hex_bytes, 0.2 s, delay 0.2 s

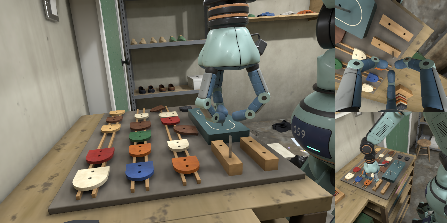R 94 124 352, 0 100 0, 12 1 -99, 17, tips 0 -17 133, 14 8 132, -14 9 132. Base. Camera 229, -2 28 96, 100 7 0

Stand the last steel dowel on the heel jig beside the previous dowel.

82580B89A800800800E09800800800800800800800800800800800800
